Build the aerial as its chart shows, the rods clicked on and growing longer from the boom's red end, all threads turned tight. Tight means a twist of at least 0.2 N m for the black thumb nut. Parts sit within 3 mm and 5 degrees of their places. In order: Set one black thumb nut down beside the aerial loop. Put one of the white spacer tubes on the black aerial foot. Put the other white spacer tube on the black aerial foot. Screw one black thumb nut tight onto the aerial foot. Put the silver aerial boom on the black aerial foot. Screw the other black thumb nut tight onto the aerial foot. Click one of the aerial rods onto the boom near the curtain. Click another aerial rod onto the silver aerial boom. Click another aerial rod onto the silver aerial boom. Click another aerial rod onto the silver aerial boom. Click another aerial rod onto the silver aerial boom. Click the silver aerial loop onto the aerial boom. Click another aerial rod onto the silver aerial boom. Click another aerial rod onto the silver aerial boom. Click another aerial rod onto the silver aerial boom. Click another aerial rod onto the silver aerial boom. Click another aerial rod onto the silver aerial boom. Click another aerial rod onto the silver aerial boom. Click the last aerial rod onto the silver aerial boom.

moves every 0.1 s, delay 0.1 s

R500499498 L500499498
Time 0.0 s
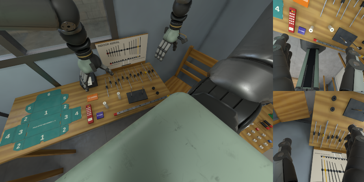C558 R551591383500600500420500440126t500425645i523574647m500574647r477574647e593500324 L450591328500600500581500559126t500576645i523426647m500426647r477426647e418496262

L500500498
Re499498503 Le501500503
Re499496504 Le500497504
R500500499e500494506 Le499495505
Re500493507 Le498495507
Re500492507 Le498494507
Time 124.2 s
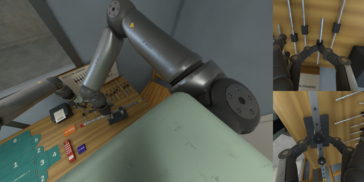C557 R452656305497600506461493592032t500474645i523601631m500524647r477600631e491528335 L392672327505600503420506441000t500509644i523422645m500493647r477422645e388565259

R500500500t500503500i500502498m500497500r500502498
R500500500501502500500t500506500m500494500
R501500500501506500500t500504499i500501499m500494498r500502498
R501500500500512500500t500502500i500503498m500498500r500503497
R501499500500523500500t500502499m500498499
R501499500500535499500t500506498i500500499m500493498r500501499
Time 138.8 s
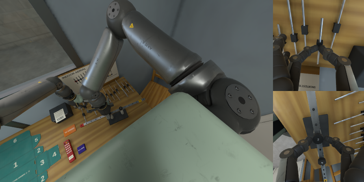C557 R452656305498600506467493594025t500478646i523603629m500520647r477603629e491529335 L392672327505600503420506441000t500509644i523422645m500493647r477422645e388565259

R500499500500535500500t500506498i500494505m500492498r500494505
R501499500500544500500i500494505m500493498r500494505
R501500500500550500500i500494505r500494505
R501500500500552500500i500494505r500494505
R501500500500551500500i500493505r500496503
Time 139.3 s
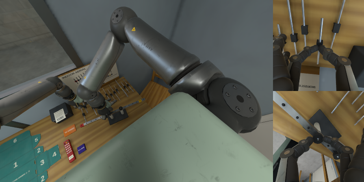C557 R452656305502600506531493595021t500479645i523596634m500518646r477596635e492535338 L392672327505600503420506441000t500509644i523422645m500493647r477422645e388565259

R501500500500552500500i500496503m500495499r500499500
R501499500500552500500
R501499500500552500500i500499501e507513506
R501500500500552500500
R501500500500552499500i500501499m500495498
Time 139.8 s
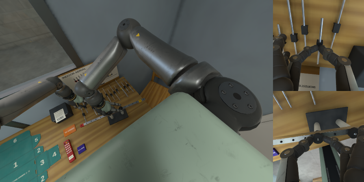C557 R452656305506600502595494529021t500479645i523591639m500518646r477589640e496543341 L392672327505600503420506441000t500509644i523422645m500493647r477422645e388565259

R502500500500552500500i500503498
R502500499500552500500
R502500499499552500500i500500499e511512507
R501500500500552500500i500500499
R501500499500552500500i500499500
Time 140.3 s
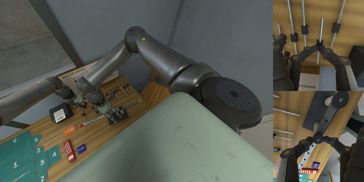C558 R452656305505600495571493430021t500479645i523592638m500518646r477589640e503552346 L392672327505600503420506441000t500509644i523422645m500493647r477422645e388565259

R501500499500552500500i500495503
R501500500500552500500
R501500500499551500500
R501499499499552500500e507504503
R501500499500552499500e503497502
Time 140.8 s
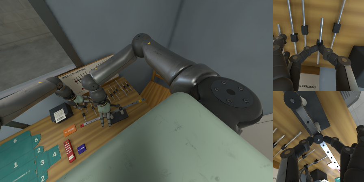C557 R452656305498600493483492402021t500480645i523587640m500519646r477588640e509558349 L392672327505600503420506441000t500509644i523422645m500493647r477422645e388565259

R501500499500552499500
R501500499500552500500e504506501
R501499500500552500500e501498501
R501499500500552500500e499498500
R500500500500552500500e493495497
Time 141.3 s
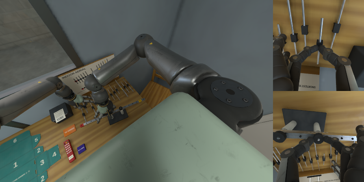C557 R451656305494600497409493458021t500480645i523587640m500519646r477588640e510558349 L392672327505600503420506441000t500509644i523422645m500493647r477422645e388565259

R501500499500552500500e493497497
R501500499500548500500
R501500500500531500500
hold
hold
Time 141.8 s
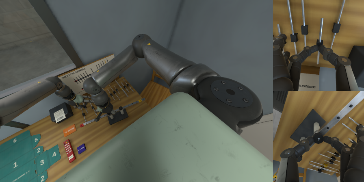C557 R452656305493600502406493532021t500480645i523587640m500518646r477588640e508559348 L392672327505600503420506441000t500509644i523422645m500493647r477422645e388565259

hold
R501500500500498500500t500502499m500497499r500503498
R501500500500495500500t500499500m500499500r500501500
R501500500500487500500m500501500
R501499500500477500500e502493502
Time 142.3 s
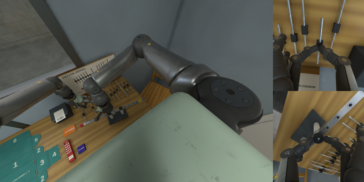C557 R452656305493600502405493529022t500479645i523587640m500519646r477589640e508559348 L392672327505600503420506441000t500509644i523422645m500493647r477422645e388565259

R500499500500464500500t500499500m500501500r500499500
R500499499500454500500t500499500m500501500r500498501
R500499498500449500500t500497500m500503500r500498502e498489500
R500499498500448501500m500503500
R500499499500448501500i500503498r500501500
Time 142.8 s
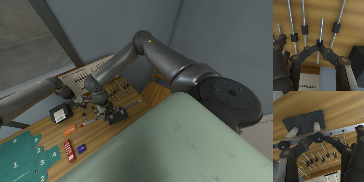C558 R451656305494600497408493461026t500477645i523587640m500521646r477587641e508554349 L392672327505600503420506441000t500509644i523422645m500493647r477422645e388565259

R501499499500449500500i500509494r500510493e493487497
R500499499500449500500t500499500i500511492r500512491
R500499499500448501500i500510493r500509493
R501500498500448501500t500499500i500508494e489486494
R501500499501448500500r500504497
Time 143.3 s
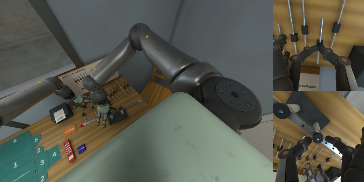C557 R451656305498600493480492402031t500475645i523597633m500523646r477596635e505548347 L392672327505600503420506441000t500509644i523422645m500493647r477422645e388565259

R500499499501448500500
R500499498500448501500i500501499r500504497
R501499498500449501500r500504496e486485489
R502499499501449500500
R502499499501448500500r500503497
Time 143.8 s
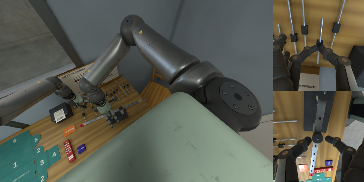C557 R452656304504600495569493428031t500475645i523602630m500523646r477600631e498539342 L392672327505600503420506441000t500509644i523422645m500493647r477422645e388564259

R501499499500448500500r500503498
R501499499500448500500e487483487
R501499499500449501500r500503497
R501499499500449501500
R502500500500449500500r500501499e494494493
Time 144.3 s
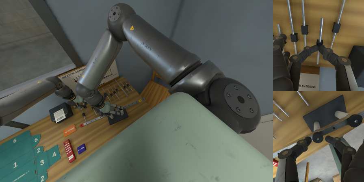C557 R452656304506600502597493525031t500474645i523602629m500523646r477602630e489530334 L392672327505600503420506441000t500509644i523422645m500493647r477422645e388565259

R502499500500448500500e496496495
R502499500500452500500e501503502
R501499500500470501500
R501500500500489501500
hold
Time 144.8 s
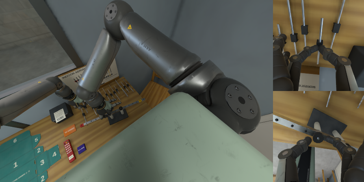C557 R452656305504600505555493584031t500474645i523602629m500523646r477603629e489529334 L392672327505600503420506441000t500509644i523422645m500493647r477422645e388565259

hold
R501499499500501500500t500502500m500499500
R501499500500502500500t500505500m500496500
R501500500500506500500
R500500500500512500500t500504500m500496500
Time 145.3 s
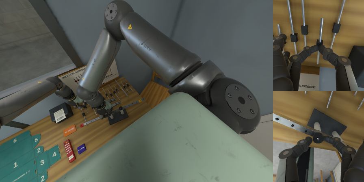C557 R452656305503600505555494583027t500477645i523602629m500521646r477603629e489529334 L392672327505600503420506441000t500509644i523422645m500493647r477422645e388565259

R500500500500523500500t500502499i500499501m500497499r500499501
R501500500500535500500t500502499i500495504m500497499r500495505
R502500500500543500500t500504499i500494505m500495499r500494505
R501499500500547500500i500494505m500495499r500494505
R501499500500548500500t500504499i500494505r500495504
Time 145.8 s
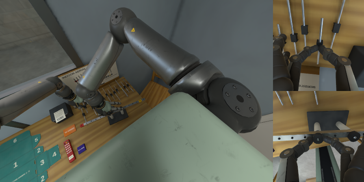C557 R452656305506600503592494540022t500479645i523598633m500519646r477598633e492534337 L392672327505600503420506441000t500509644i523422645m500493647r477422645e388565259

R501499500500548500500t500504499i500494504m500495499r500494504
R502499500500549500500i500496503
R502500500500549499500i500497502r500496503e510512509
R502500500500549499500i500497502r500495503
R501499500501549500500
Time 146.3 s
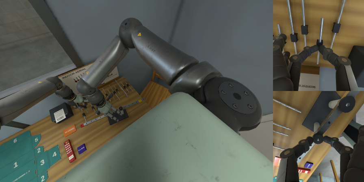C557 R452657305506600497588493452022t500479645i523591638m500518646r477591638e497543342 L392672327505600503420506441000t500509644i523422645m500493647r477422645e388565259

R502500499501549500500
R501500499500548500500
R500499498500548500500i500498501m500494498
R500499499500546500500e509511505
R501500499500529500500
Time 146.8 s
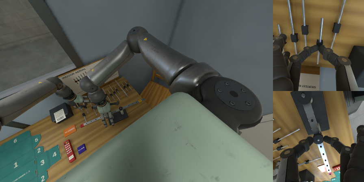C558 R452656305502600494517494402021t500479645i523588640m500518646r477587641e503551346 L392672327505600503420506441000t500509644i523422645m500493647r477422645e388565259

R501499499
hold
hold
R500500499500503500500t500507498m500490497r500501500
R500499499500508500500t500515495m500479491
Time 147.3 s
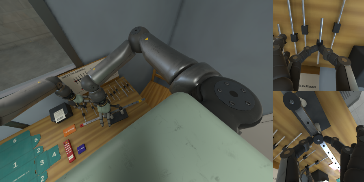C557 R452656305501600494498494400022t500479645i523587640m500519646r477587640e505551347 L392672327505600503420506441000t500509644i523422645m500493647r477422645e388564259

R500499499500518500500t500523490i500498501m500467483r500498501
R500499499500529500500t500525488i500496502m500465480
R500499500501538500500i500495503m500465481r500497502
R499500500501545501500i500494503r500495502e506510502
R498500501501548501500t500523490i500495502r500495502
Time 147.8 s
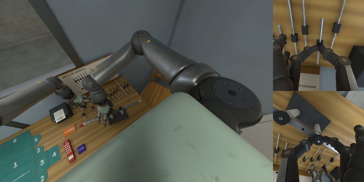C557 R452656305497600495446494416017t500482643i523582643m500517645r477584642e507556349 L392672327505600503420506441000t500509644i523422645m500493647r477422645e388565259

R499500501500545500500t500522490i500496502
R499501502500528500500t500520491m500469483r500497502
R500504503501511500500t500514494m500474486r500498501
R501504503501503500500t500513495m500474487
Rt500511496i500499500m500477489
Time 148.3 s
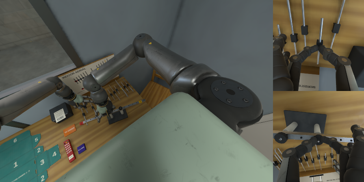C557 R451655305495600497416494446008t500488642i523579645m500514645r477579645e509558349 L392672327505600503420506441000t500509644i523422645m500493647r477422645e388565260

Rt500509496m500479490r500499500
Rt500508497m500482491
Rt500507497m500483492
Rt500506498m500484493
Rt500502499i500506497m500489495r500506498
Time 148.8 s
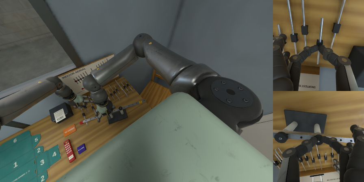C557 R451655305495600497416494446008t500488642i523578645m500514645r477577645e509558349 L392672327505600503420506441000t500509644i523422645m500493647r477422645e388565260

Rt500494502i500516491m500500499r500516492
Rt500488503i500518489m500509501r500519489
Rt500486504i500517488m500511502r500514491
Rt500484504i500512491m500512502r500509493
Rt500482504m500505501r500505496
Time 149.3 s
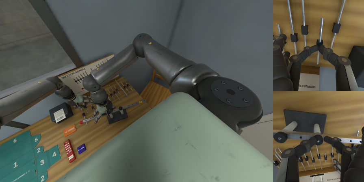C557 R451655305495600497416494446021t500484642i523599632m500523646r477598634e509558349 L392672327505600503420506441000t500509644i523422645m500493647r477422645e388565259

Rt500482505r500504496
R501501500t500490502m500499500r500503497
R499498501t500501500r500503497
R498498502500500501500t500505499r500503498
hold
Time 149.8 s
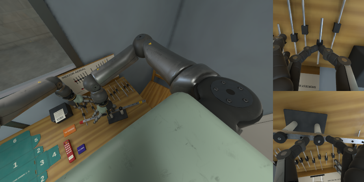C558 R451656305495600497416494446037t500470646i523602629m500524646r477599632e509559349 L392672327505600503420506441000t500509644i523422645m500493647r477422645e388564259

R500499500r500503497
hold
hold
R501499499500498500500t500501500
R501499499500495500500
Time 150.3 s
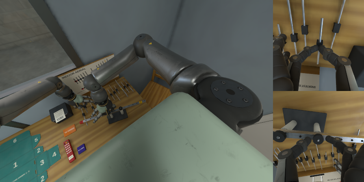C558 R451656306495600497416494446033t500474645i523602629m500524646r477602629e510559349 L392672327505600503420506441000t500509644i523422645m500493647r477422645e388565259

R501499499500487500500
R501500499500478500500e498493500
R501500500500471500500
R500499500500467500500
R500499499500465500500
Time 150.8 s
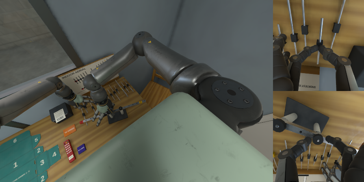C557 R451656306496600495441494420032t500474645i523602629m500524646r477603629e509556349 L392672327505600503420506441000t500509644i523422645m500493647r477422645e388565259

R501500499500468500500
R501499499500480500500
hold
hold
hold
